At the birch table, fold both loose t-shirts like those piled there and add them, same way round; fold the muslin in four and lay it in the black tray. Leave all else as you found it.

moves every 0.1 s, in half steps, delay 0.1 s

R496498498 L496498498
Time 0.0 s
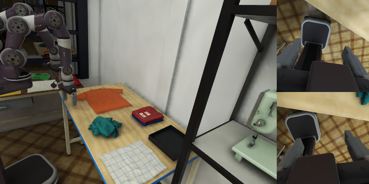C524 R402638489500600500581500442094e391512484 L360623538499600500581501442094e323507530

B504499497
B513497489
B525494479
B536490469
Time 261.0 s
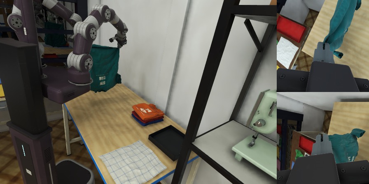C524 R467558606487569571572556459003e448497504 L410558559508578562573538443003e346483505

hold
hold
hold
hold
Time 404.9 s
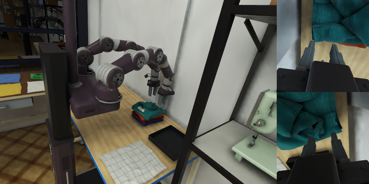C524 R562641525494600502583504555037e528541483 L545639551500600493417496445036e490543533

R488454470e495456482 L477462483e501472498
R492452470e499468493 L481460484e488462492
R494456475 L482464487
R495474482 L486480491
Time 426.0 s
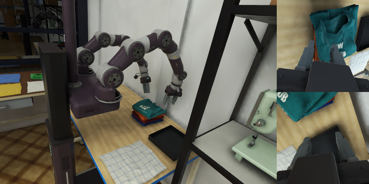C524 R567625495490598516595504530056e531518460 L534637554523591464534458416038e479537546

R497500496495534502500 L496488494507516499500
R499500497495534502500 L496488494507516499500
R498500499495534502500 L496490494507514499500
R497500496496534505496 L497490492510516498500
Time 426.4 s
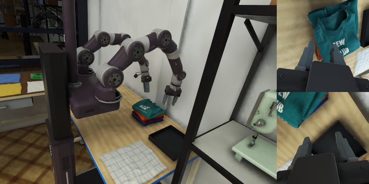C524 R567625494493599515600507504056e531518460 L534634553519592467523463410038e479534544

R497500496496534505500 L497488492510516498500
R497500496495534502500 L497490492507514499500
R497502496495534502500 L499490493507514499500
R495502496495536502500 L497492492509516500500
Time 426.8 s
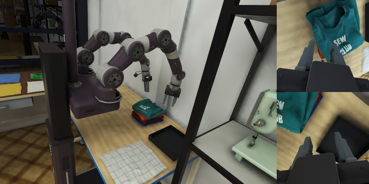C524 R567625494494599513597509477052e530518461 L534632552517594471512469406038e479532542

R495500496495536502500 L497492492509516500500
R496500498496534503496 L498492490507516499500
R496500498496534503500 L498492490507514499500
R497500496494534504500 L497494492509514500500
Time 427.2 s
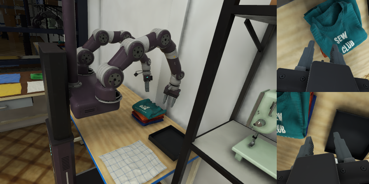C524 R566626494495599511587510451048e530517462 L534631550514596475500475403038e480530539

R497500496494534504500 L500496491509516500500
R496502498496534503497 L500496491507516499500
R496502498496534503500 L500494491508514497500
R497500496495534502500 L498496490508516497500
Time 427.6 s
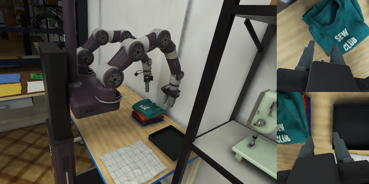C524 R566627493495599509570510429045e530518462 L534630548512597480489481403038e480528536

R497500496495534502500 L498498490507516499500
R496500498497532501500 L498498490506514501500
R496500498499520502500 L498498495504508500500
R498498499500506500500
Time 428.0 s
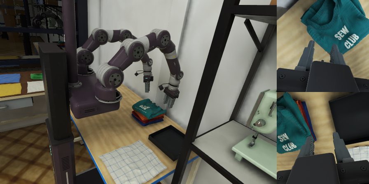C524 R566627493496600507551508414045e530518463 L534630546511598483478486403038e480527534

L498498499500502500500
hold
hold
R496500498500514500497 L498498495502506501497
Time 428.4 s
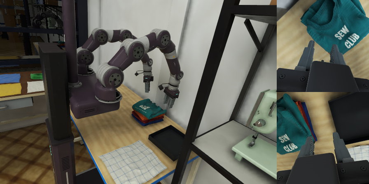C524 R566627493496600507550508414045e530518463 L534630546511598483477486404038e480527534

R497500496497530501500 L499498488504514502500
R497500496497536501500 L500498487504518500500
R496500498498536499500 L501498489504518500500
R496500498498534499500 L499498488505516503500
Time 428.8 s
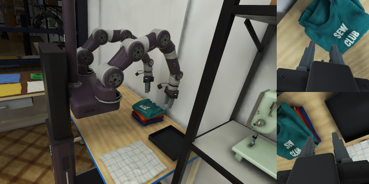C524 R566628492497600507526507404042e529518463 L534630544508599485465489407035e481527532

R496502498497534501500 L500498487505516503500
R496502498497534501497 L502498487504518500500
R496500498497534501500 L502498487504518500500
R496500498498536499500 L501498485504518500500
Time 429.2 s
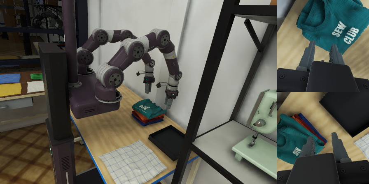C524 R566628492498600506503506400039e529518463 L535630542506599488454492411035e482527530

R496500498498536499500 L501498485504518500500
R497500496497534501500 L502498486506518501500
R497502496497534501500 L503498484505516503500
R496502498498534499497 L503500484504516502500
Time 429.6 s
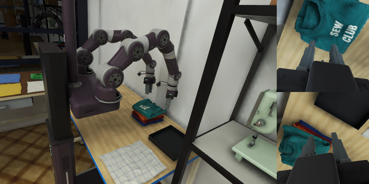C524 R565629492499600504476504403039e529518464 L535630538504600491443495418035e483527527

R495500497498534499500 L503500484504518500500
R495500497497534501500 L501498483504518500500
R496500498497536501500 L501498485504516500497
R496500498498536499500 L503498484504516500500
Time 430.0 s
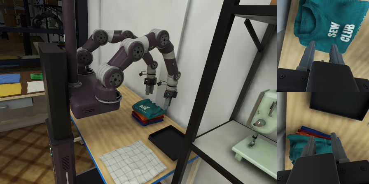C524 R565629491500600503451502413036e529518464 L536630535502600494432497427035e484527524

R496500498498534499500 L503498484505518503500
R496500498497532501497 L503498484504516502500
R497500496497530501500 L503498484504516500500
R496500498498526499500 L502498486504514500500
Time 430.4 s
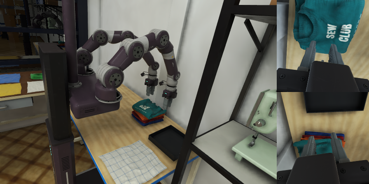C524 R565630491500600501430501429032e528518465 L538630532501600497423499436032e485527521

R496500498500522500500 L502498487502510501500
R496500498500518500500 L500498491502508501500
R498500499498514499500 L499500493502506501500
R498498499498508499500 L500500496502504501500
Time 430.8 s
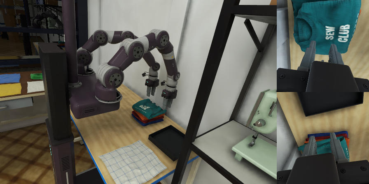C524 R564630491500600500419500441033e529519465 L538630529500600500418500442032e486527519

R497498501500504500500 L499498497501504498500
hold
R496498498500502500500 L496498498500500500500
hold
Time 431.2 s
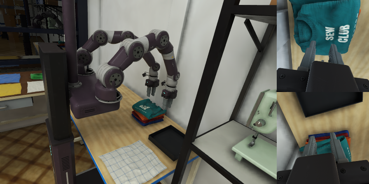C524 R564630491500600500417500444033e529519465 L539630529500600500417500444032e486527518

hold
hold
L497498501 B496497500
B488491500
R497496496 B480484500
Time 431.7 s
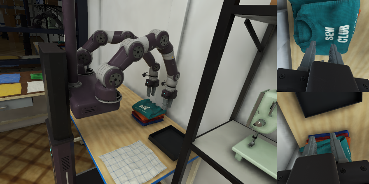C524 R564631490500600500417500444033e528519464 L538631528500600500417500444032e486528518

B473478501
B466473501
B460468501
B456464500
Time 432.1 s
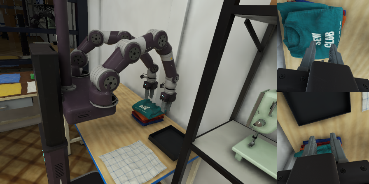C524 R560630476500600500417500444033e524518450 L534630514500600500417500444032e481527504

B452462500
B450460501
B449459501
B449459501
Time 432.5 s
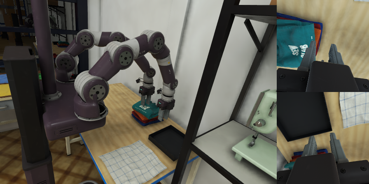C524 R552630451500600500417500444033e516519425 L526630489500600500418500443032e473527478

B450461501
B453463501
B458466500
B463470500
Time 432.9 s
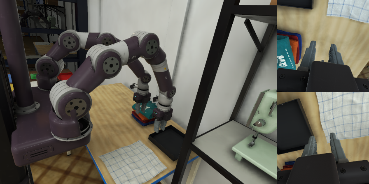C524 R543630424500600500417500443033e508519398 L517630461500600500418500443032e465528451

B470476501
B477481501
B484487500
B492494500
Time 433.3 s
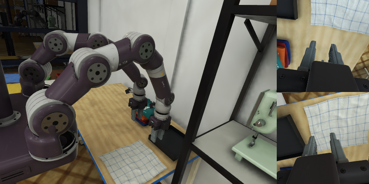C524 R538630407500600500418500443033e503519381 L512630444500600500418500443032e460528434

hold
hold
hold
hold
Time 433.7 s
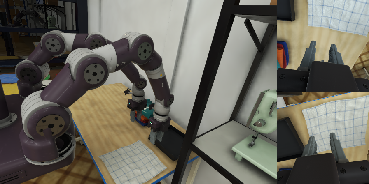C524 R538630405500600500418500443033e502519379 L511630443500600500418500443032e459528432

hold
hold
hold
hold
